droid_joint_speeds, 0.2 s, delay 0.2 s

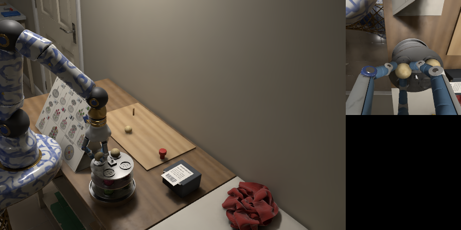R joints 52 2 7 129 0 49 -16, 281 -228 1038, 0 0 -100, 87 -49 0, 31, tips 0 -24 147, 21 11 146, -20 11 147. Torso joints 577. Base. Camera -189 -1107 1861, 58 62 -53, 76 -64 9

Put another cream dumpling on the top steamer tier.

[0.00, 0.00, 0.00, 0.00, 0.00, 0.00, 0.00, 0.89, 0.000, 0.000, 0.000, 0.000, -0.003, -0.001, 0.000, 0.000, -0.001, 0.000, 0.000, 0.000, 0.00]
